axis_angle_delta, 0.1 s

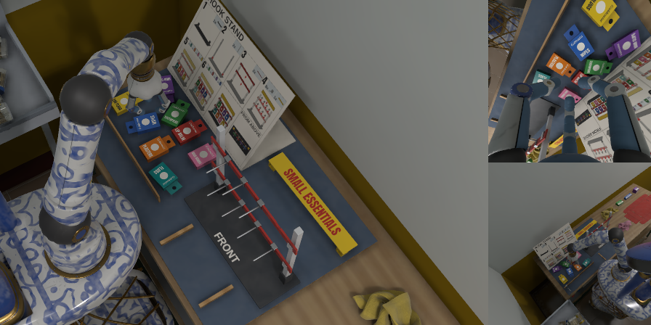R 394 242 189, 4 -1 -100, 99 11 4, 32, tips 0 -24 146, 21 12 146, -21 12 146. Base. Camera 11 -685 1674, 30 38 -87, 84 -54 5

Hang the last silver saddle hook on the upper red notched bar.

position: -1.6 3.8 -1.7; rotation: 0.01 0.02 -1.00 1.3; gripper: 3.2; thumb: 0.0 0.0 0.0; index: 0.0 0.0 0.0; middle: 0.0 0.0 0.0
base: 0.0 0.0 0.0
